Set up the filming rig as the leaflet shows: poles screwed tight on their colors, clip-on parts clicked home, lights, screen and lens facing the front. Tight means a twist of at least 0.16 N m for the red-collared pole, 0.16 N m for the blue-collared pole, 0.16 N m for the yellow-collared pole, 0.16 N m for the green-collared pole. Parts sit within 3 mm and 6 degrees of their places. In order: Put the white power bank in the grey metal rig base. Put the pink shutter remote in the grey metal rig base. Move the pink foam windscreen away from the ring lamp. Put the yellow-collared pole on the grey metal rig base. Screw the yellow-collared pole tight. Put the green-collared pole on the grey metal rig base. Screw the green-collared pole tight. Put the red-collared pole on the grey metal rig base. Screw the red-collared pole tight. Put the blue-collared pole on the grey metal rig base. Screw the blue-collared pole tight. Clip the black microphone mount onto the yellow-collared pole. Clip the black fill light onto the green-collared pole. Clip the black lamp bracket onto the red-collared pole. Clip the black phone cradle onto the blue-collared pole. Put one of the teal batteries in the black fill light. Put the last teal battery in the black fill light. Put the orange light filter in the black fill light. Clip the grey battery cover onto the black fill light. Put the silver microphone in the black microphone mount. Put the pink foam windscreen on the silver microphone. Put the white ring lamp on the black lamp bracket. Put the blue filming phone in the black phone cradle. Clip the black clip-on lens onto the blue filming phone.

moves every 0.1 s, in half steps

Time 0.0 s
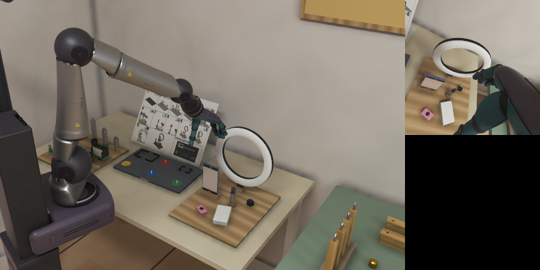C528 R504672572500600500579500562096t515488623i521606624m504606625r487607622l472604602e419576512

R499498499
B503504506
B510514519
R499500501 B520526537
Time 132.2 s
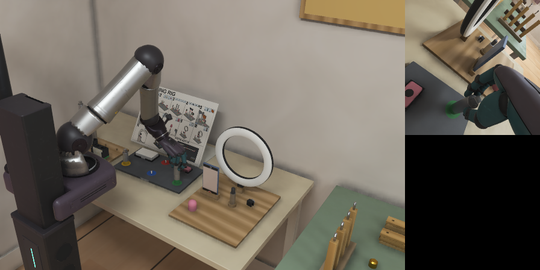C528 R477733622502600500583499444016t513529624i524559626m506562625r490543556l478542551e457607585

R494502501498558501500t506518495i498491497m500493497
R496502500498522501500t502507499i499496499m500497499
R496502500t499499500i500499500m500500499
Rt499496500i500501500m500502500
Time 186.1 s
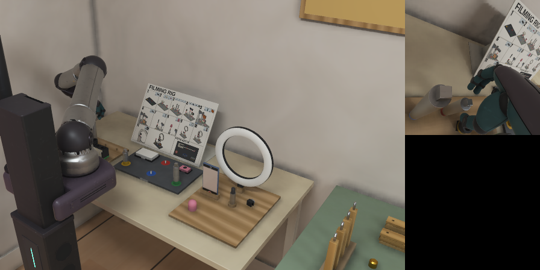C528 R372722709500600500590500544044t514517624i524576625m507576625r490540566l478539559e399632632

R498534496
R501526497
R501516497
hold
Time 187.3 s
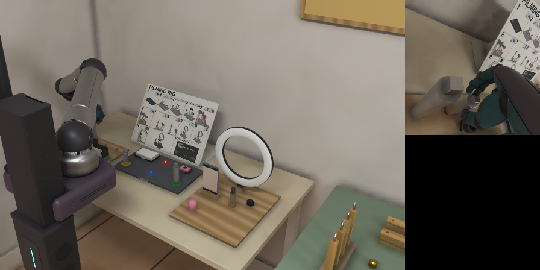C528 R372727709500600500590500544028t515525624i524568625m506567625r490540566l478539559e398635633

Rt500503500i500496500m500496500
Rt500503500i500496500m500496500
Rt500503500i500496500m500496500
Rt500504500i500496500m500496500
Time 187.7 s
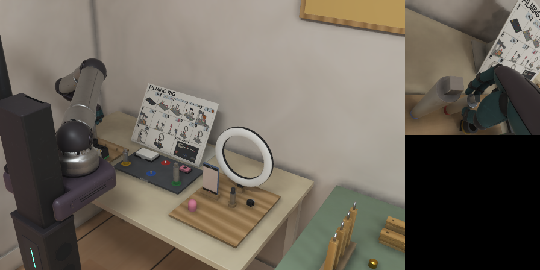C528 R372727709500600500590500544021t515527624i524563625m506563625r490540566l478539559e398635633

Rt500499500i500496500m500495500
Rt500503500i500499500m500499500
Rt501512497i499497499m500497498r500500498l501500498
Rt502520494i499494497m500494496r500500497
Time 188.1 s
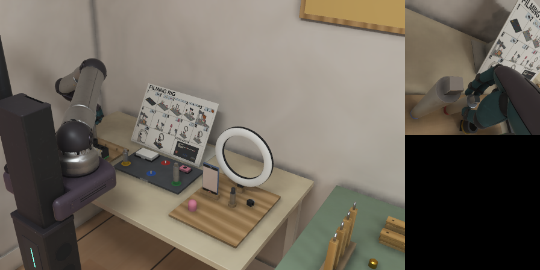C528 R372727709500600500590500544019t515529624i524562625m506562625r490540565l479539558e398635633

Rt502520494i499492497m500492496l501500497
R501496497t501519494i499490497m500490496r500500497
R501492497r500500497l501500498
R501486497r500500497l500500498
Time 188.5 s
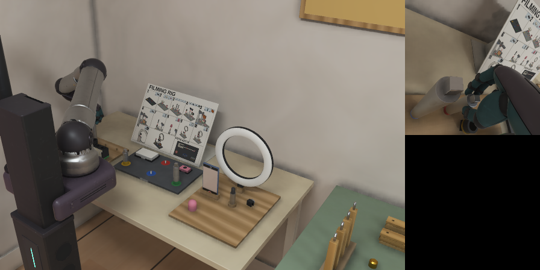C528 R372726709500600500590500544017t516530624i524562625m506561625r491540561l479539555e398635633

R501478497i498490497r500500497l500500498
R501472497
R501468497r500501497l500501498
R498466496
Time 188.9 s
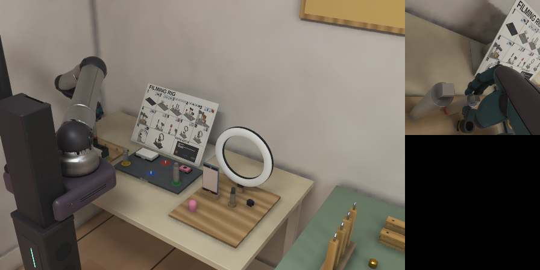C528 R372722709501600500590500544017t515530624i524562625m506561625r491540558l479540553e399633632

R498468496
R498474496t502519494r499501499l500501499
R501484497
hold
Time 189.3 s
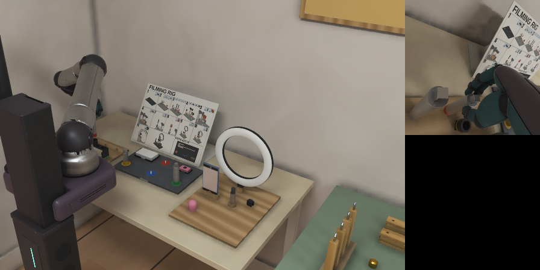C528 R372718709500600500590500544017t516530624i524562625m506561625r490541557l478541552e399631631

Rr500502499l500501499
hold
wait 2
R513490491
R529482483
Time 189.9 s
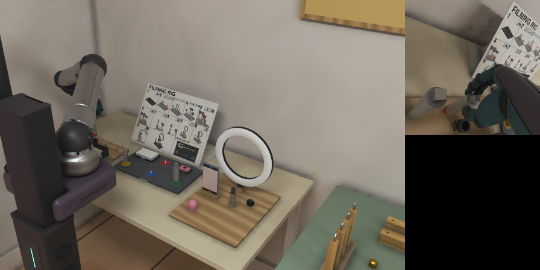C528 R373718709500600500590500544017t516530624i524562625m506561625r490543556l478542551e399630631

R551480472
R570484462
R585490452
R600494444
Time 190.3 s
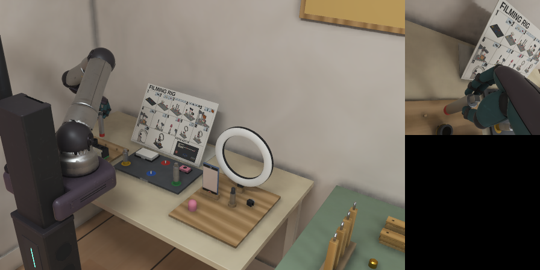C528 R383716704500600500590499544017t516530624i524562625m506561625r490543556l478542551e408623627

R608496440
R614496437500500500500
R616496436
R616496436500498500500
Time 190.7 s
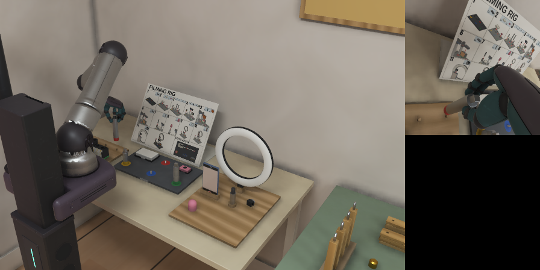C528 R404715692500600500590499545017t516530624i524562625m506561625r490543556l478542551e421614619

R616496436
R616496436
R616496436
R616496436502500499500
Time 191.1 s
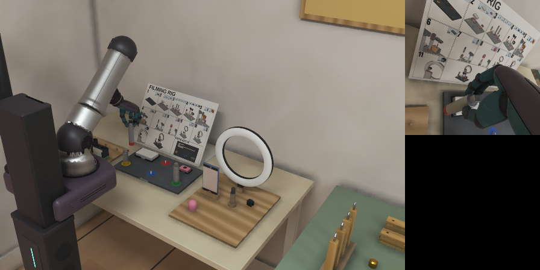C528 R424715681500600501589499545017t516530624i524562625m506561625r490543556l478542551e432607608

R616496436502498499500
R616496436
R612498438
R607498441
